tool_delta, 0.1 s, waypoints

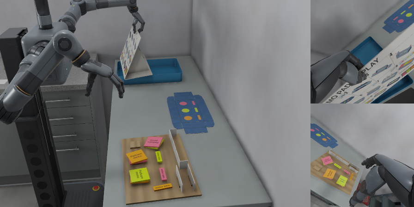R -196 486 999, 0 100 0, 100 0 8, 96, tips 17 -13 122, 29 106 123, 6 107 125, -18 107 121. L -150 579 2129, -37 93 -4, -92 -37 -8, 0, tips 17 -41 123, 24 -55 123, 6 -54 125, -13 -54 120. Base. Camera 909, -1 47 88, 100 3 0

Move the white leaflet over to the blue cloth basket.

R499500500 L501469500488499500501t502483493i499508497m500507496r500500500 B500500500
